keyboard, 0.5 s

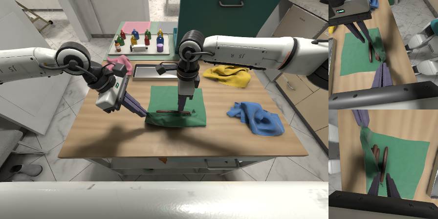R 72 427 319, 0 100 0, 6 0 100, 21. L -84 391 257, 47 88 0, -6 3 -100, 2. Base. Head 0 55. Camera 1310, 0 82 57, 100 0 0

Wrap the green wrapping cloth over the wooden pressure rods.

R> d73 w7 z15 L> z3
